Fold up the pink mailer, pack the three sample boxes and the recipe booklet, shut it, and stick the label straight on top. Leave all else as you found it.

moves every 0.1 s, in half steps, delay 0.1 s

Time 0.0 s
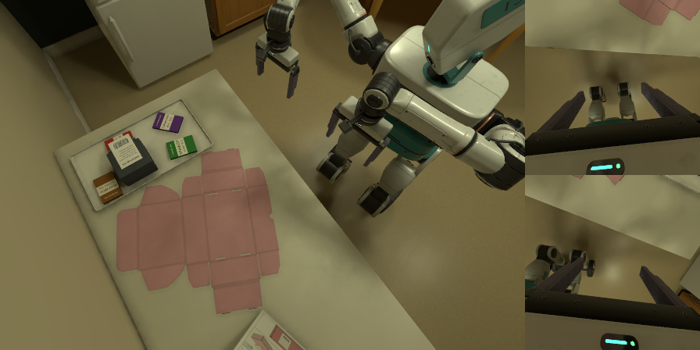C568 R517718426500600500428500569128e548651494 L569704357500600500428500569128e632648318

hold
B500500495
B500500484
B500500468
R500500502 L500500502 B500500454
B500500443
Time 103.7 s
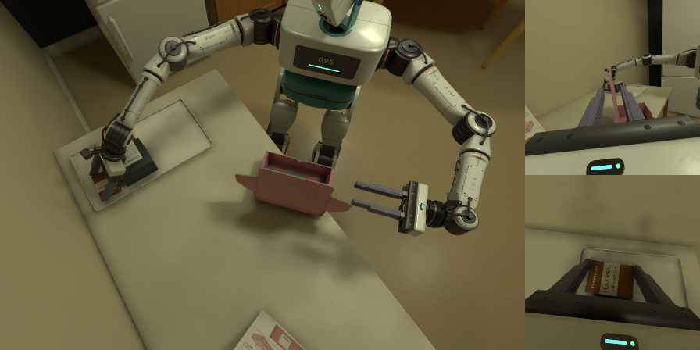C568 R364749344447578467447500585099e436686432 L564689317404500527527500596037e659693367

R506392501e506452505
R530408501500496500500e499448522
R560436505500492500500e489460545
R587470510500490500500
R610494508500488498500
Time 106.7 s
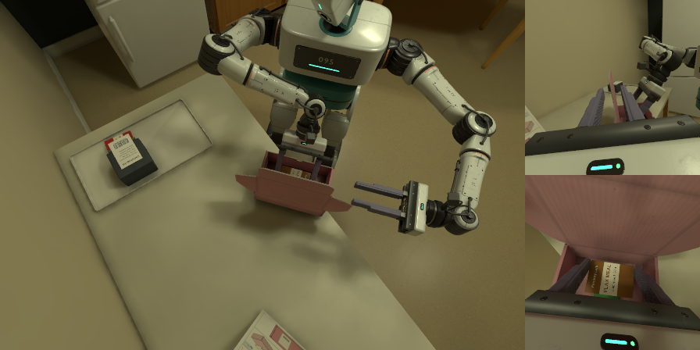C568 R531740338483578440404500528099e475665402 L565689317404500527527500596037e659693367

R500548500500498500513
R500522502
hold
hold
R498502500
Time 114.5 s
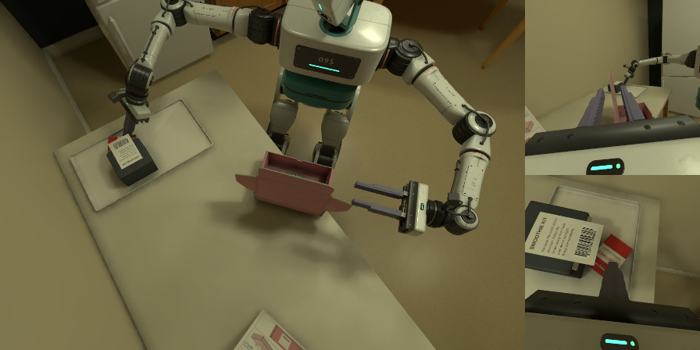C568 R384752394457583465439501579000e430698491 L565689317404500527527500596037e659693367

R552510540e518530540
R548508536502502498540e516526534
R532496522502510498540
R515484506502520496540
R510482487502526498540
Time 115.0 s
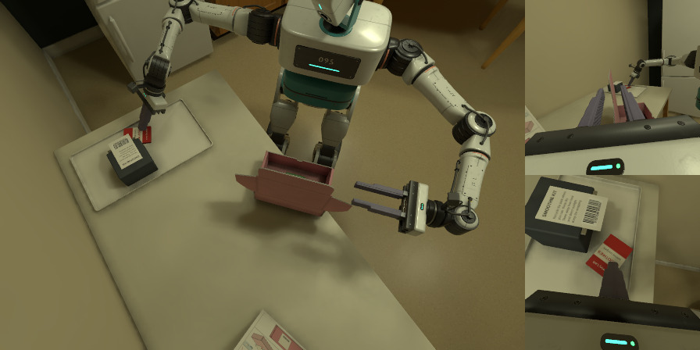C568 R394752401455583468443501582010e433702496 L564689317404500527527500596037e659693367

R510490479502528500540
R506496487500520500540
R502498496500506500524
R500500500500500500500
hold
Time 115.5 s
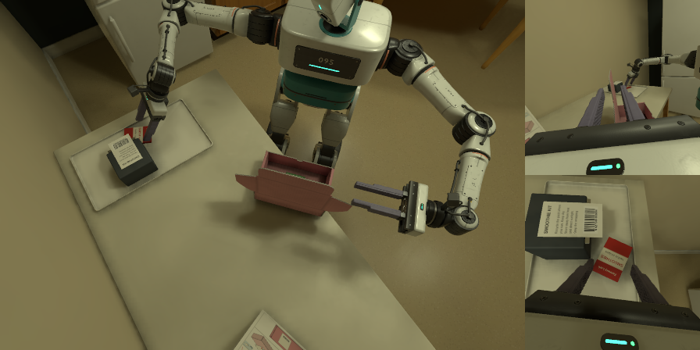C568 R396749399451584476457500590084e430698489 L564689317404500527527500596037e659693367

R500500500500496498506
R498498498504472496500
R494498495509448495506
R494498497511438493500
R494498495511436493506
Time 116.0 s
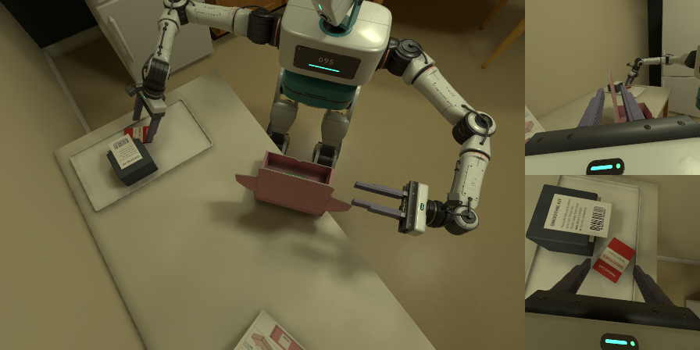C568 R395749398461586469435498576096e431700494 L565689317404500527527500596037e659693367

R493500493511434495500
R491502495511434495506
R489502491511436495500
R485506488511436495506
R483508488511436495500
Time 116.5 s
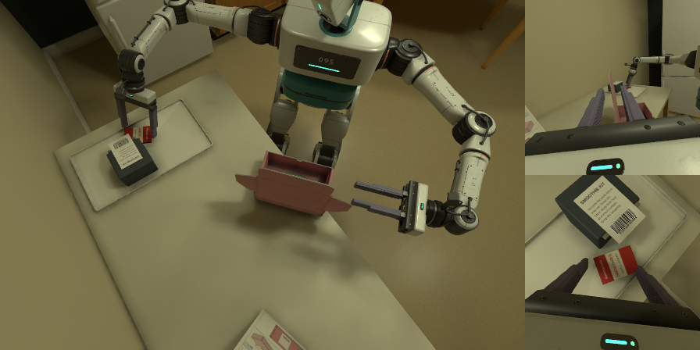C568 R393749396489592462403498524114e430697489 L564689317404500527527500596037e659693367

R485510492511440495500
R491520495506462497500
R496530500502488500481
R500522502
hold
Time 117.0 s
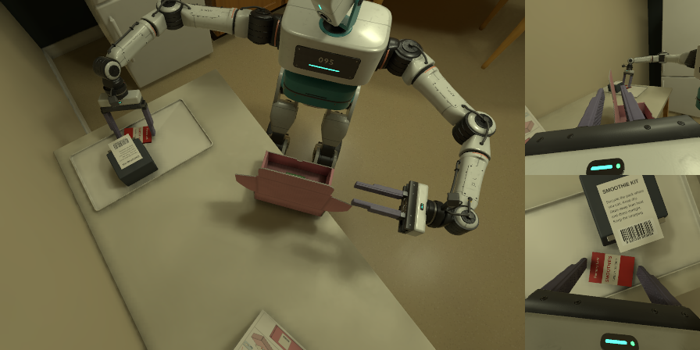C568 R390755394505594466401501488114e428693480 L564689317404500527527500596037e659693367

hold
hold
hold
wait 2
R509472505
R524442515
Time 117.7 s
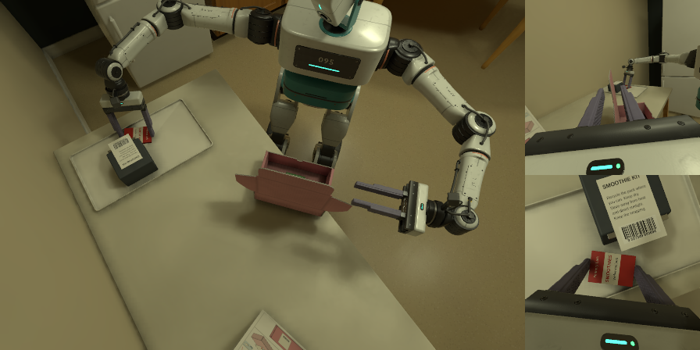C568 R390754395504594466401501489099e428693481 L564689317404500527527500596037e659693367

R547424528
R566422536
R581430527
R592446506502502498500
R601470479502506498500
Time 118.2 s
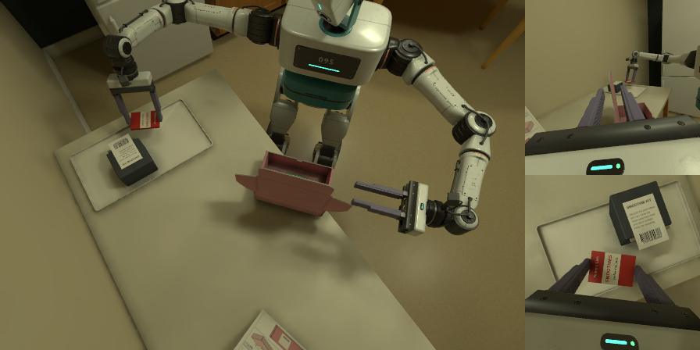C568 R407735401503594465401499490099e430697491 L565689317404500527527500596037e659693367

R608488456500508498500
R613494444500508498500
R615496443500508496500
R615496443500508498500
R615498445500510498500
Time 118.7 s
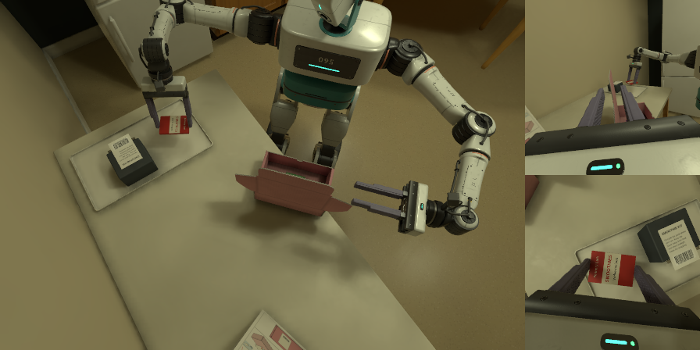C568 R436731389500594466400500498099e428691481 L564689317404500527527500596037e659693367

R615496445498510498500e496452427
R613496444498508498500e501446418
R611494444498508498500
R613500444500510498500
R613498442500510498500
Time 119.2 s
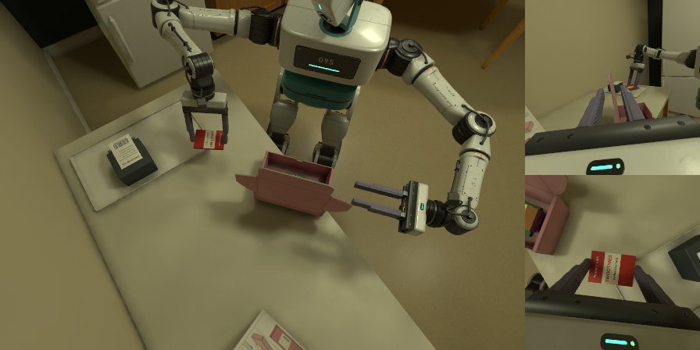C568 R468731374497594466400500508099e429678456 L564689317404500527527500596037e659693367

R613494442498508498500e543448388
R613496444498508500500e555450391
R611496444498510500500e567456393
R611496444500510498500e576464396
R613494444500510498500e584472403
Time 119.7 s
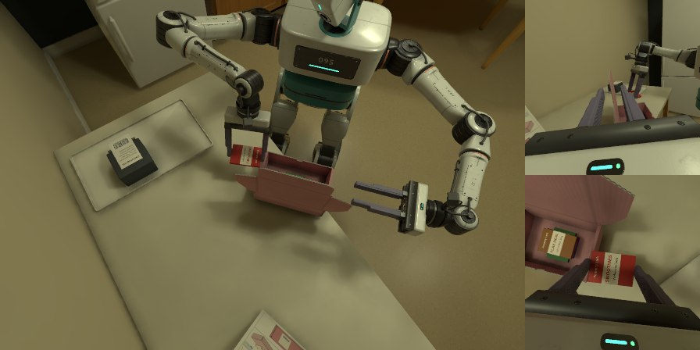C568 R499730359494594467402500518099e446665425 L564689317404500527527500596037e659693367

R613494444498510500500e593478412
R609498446498508500500e597484423
R596508451498508498500e588496436
R579526459498508498500e572508450
R547554475e544522465
